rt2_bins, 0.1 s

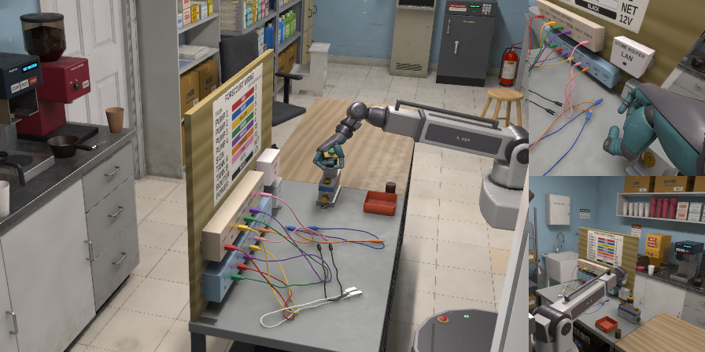R 668 216 179, -19 36 -92, 94 32 -7, 10, tips 17 27 104, 18 68 105, 6 36 87, -8 31 78, -18 32 70. Base. Camera 367 2219 1028, 24 -89 -40, -96 -27 2

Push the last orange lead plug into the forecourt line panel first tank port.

0 121 136 123 128 128 142 226 128 128 128 128 128 128 128 128 128 128 128 128 128 128 128 128 128 128
